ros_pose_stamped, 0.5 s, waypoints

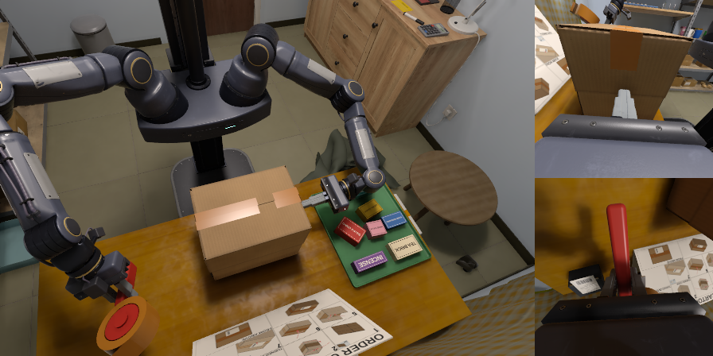R 641 -321 183, 48 27 -84, -7 96 27, 22. L 525 200 131, -4 -98 -21, -100 4 0, 0. Base. Camera 838 -96 918, -47 23 -85, 34 94 7
right_pose: {position: {x: 0.6409, y: -0.3208, z: 0.1829}, orientation: {x: 0.001, y: 0.958, z: 0.139, w: 0.250}}
right_gripper: {position: 0.0218}
left_pose: {position: {x: 0.5248, y: 0.1995, z: 0.1310}, orientation: {x: 0.539, y: -0.559, z: 0.437, w: 0.454}}
left_gripper: {position: 0.0000}
base: {forward: 0.0000, left: 0.0000, turn_left: 0.000}

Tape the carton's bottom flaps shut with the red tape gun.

right_pose: {position: {x: 0.6893, y: -0.2432, z: 0.2647}, orientation: {x: 0.071, y: 0.890, z: 0.253, w: 0.374}}
right_gripper: {position: 0.0000}
left_pose: {position: {x: 0.5248, y: 0.1997, z: 0.1308}, orientation: {x: 0.539, y: -0.559, z: 0.437, w: 0.454}}
